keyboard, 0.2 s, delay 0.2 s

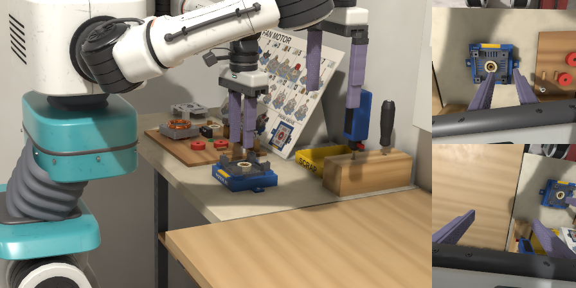R 230 318 1290, 0 100 0, -42 0 91, 128. L 70 488 1511, 1 100 0, -56 1 83, 41. Base. Camera 575, 1 31 95, 100 -2 0

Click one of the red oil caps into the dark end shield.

L> a7 f4 w27 q8 z4
